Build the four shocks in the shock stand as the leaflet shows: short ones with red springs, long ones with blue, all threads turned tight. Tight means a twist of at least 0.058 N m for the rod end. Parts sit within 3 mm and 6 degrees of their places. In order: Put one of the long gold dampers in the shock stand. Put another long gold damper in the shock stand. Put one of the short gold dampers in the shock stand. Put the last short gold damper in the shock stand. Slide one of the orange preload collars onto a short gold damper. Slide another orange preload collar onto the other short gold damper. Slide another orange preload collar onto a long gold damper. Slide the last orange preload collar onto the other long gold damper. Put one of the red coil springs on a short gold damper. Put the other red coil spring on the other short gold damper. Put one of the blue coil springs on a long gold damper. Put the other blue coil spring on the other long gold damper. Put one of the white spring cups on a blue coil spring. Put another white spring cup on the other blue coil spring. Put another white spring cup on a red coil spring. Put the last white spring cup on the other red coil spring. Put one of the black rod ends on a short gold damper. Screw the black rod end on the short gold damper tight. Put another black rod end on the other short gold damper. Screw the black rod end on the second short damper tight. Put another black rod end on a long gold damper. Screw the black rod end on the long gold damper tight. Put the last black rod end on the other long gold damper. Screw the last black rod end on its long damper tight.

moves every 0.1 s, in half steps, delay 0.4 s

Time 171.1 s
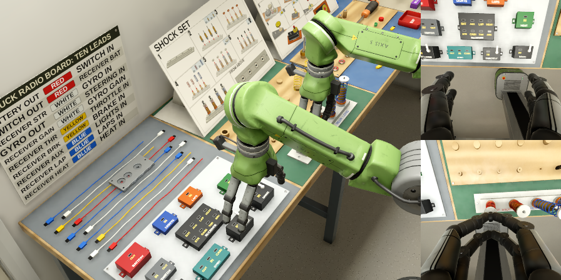C543 R551699474500600500578500562001t519492646i518508646m482505645r482495645e625646456 L509689405500600500561500579126t518574647i518426647m482426647r482574647e578649378

R485498507500624500500
R487498513500624500500
R490498515500624500500
R493498516501624502500
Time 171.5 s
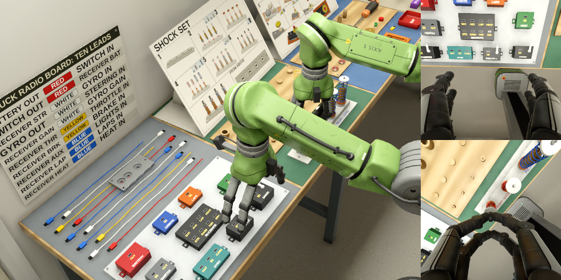C543 R547699473500600500598500480001t519492646i518508646m482505645r482495645e621649456 L508689405500600500561500579126t518574647i518426647m482426647r482574647e578649378

R497498518501622502500
R501500518500622500500
R506498517500622500500
R510498517500624500500
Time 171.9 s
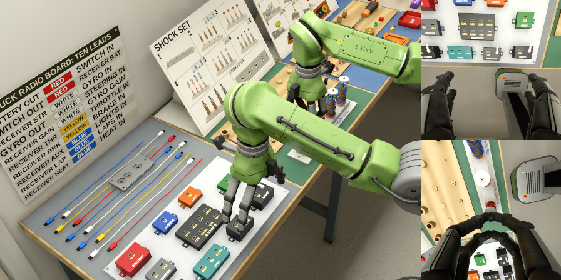C543 R544699475501600500547500412001t519492646i518508646m482505645r482495645e617651458 L508689405500600500561500579126t518574647i518426647m482426647r482574647e578649378

R513498518500624500500
R516500514500624500500
R518500510500622500500
R520500506500622500500
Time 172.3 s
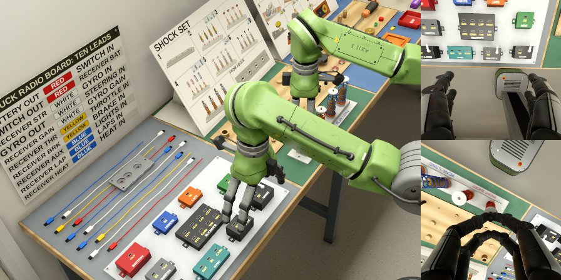C543 R544699479500600500463500407001t519492646i518508646m482505645r482495645e617654459 L508689405500600500561500579126t518574647i518426647m482426647r482574647e578649378

R523498503500622500500
R522498498500624500500
R520498495500622500500
R518500491500622500500
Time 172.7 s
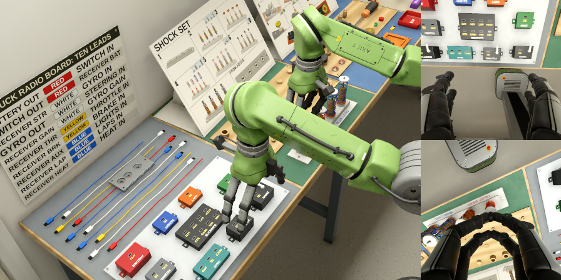C543 R546699481500600500405500468001t519492646i518508646m482505645r482495645e619657460 L508689405500600500561500579126t518574647i518426647m482426647r482574647e578649378

R516500488500620500500
R512498486499608498500
R509498488499588498500
R505498492500554500500
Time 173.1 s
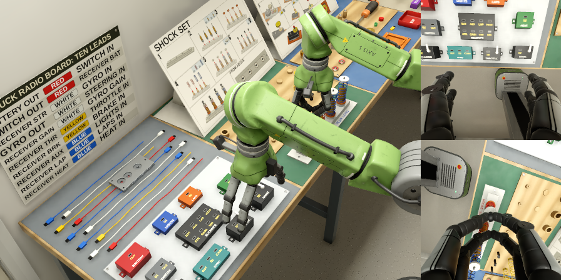C543 R550699481499600500415500552001t519492646i518508646m482505645r482495645e621661459 L508689405500600500561500579126t518574647i518426647m482426647r482574647e578649378

hold
hold
hold
Rt500511495i500484493m500485493r500515493
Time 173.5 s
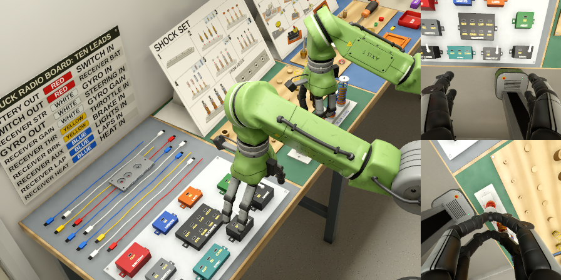C543 R552699479500600500469500595001t519492646i518508646m482505645r482495645e622663458 L508689405500600500561500579126t518574647i518426647m482426647r482574647e578649378

Rt499500500i500499500m500499500r500501500
Rt500499500i500501500m500501500r500499500
R503500501500494500500t500499500i500501500m500501500r500499500
R500500504500464500500t500499499i500502499m500501499r500499499
R499500510500430500500t500498499i500502499m500502499r500498499
R494500513500402500500t500491500i500508500m500509500r500491500
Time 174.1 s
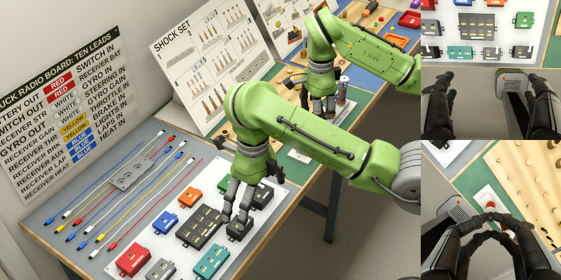C543 R552699478500600500472500596004t518490646i518510647m482507646r482493646e622663458 L508689405500600500561500579126t518574647i518426647m482426647r482574647e578649378

R491498512500386500500m500510501r500490501
R487498510500380500500t500495501
R486498508500378500500m500505501
R485498502500376500500
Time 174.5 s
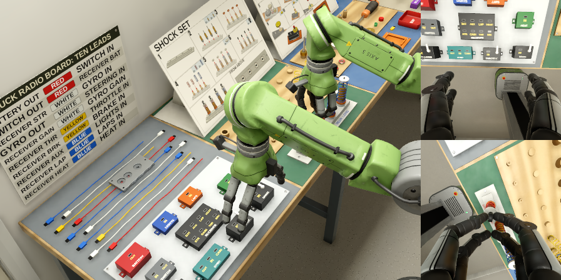C543 R551699480500600500435500576010t518486646i518513646m482509645r482490645e621661459 L508689405500600500561500579126t518574647i518426647m482426647r482574647e578649378

R485498498500376500500r500499500
R485498495501376502500
R486498492499378503500
R488498488500378500500
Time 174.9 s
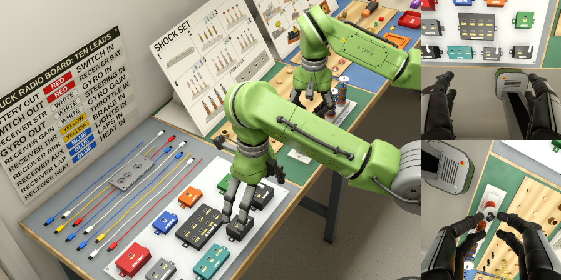C543 R548699482500600500400500500021t518481646i518519646m482518646r482483646e619658460 L508689405500600500561500579126t518574647i518426647m482426647r482574647e578649378

R491498485500378500500
R496498482500376500500
R500498481500376500500
R503498482500378500500
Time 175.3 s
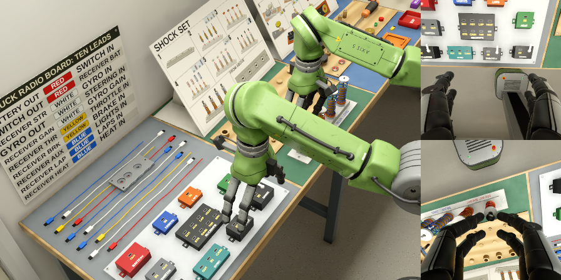C543 R544699480500600500436500423021t518481646i518519646m482518646r482482646e617655460 L508689405500600500561500579126t518574647i518426647m482426647r482574647e578649378

R506498482500378500500
R511498484500376500500
R514498484498378501500
R517498490498378501500
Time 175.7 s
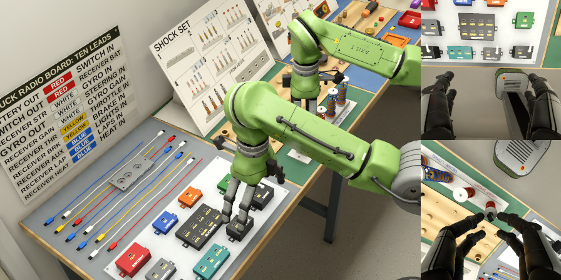C543 R544699476500600500517500401021t518481646i518519646m482518646r482482646e617653458 L508689405500600500561500579126t518574647i518426647m482426647r482574647e578649378

R519500493500378500500
R520500495500376500500
R522500498500376500500
R521498504500376500500
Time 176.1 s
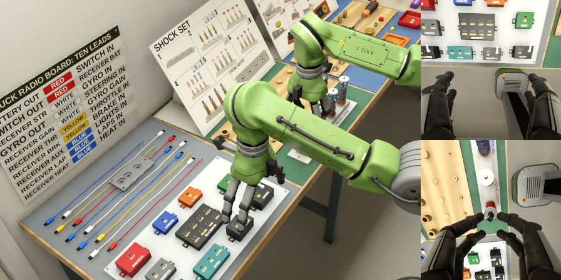C543 R546699473500600500586500450021t518481646i518519646m482518646r482482646e620651457 L508689405500600500561500579126t518574647i518426647m482426647r482574647e578649378

R520498506500378500500
R518498510500378500500
R516500514500378500500
R511498519500376500500
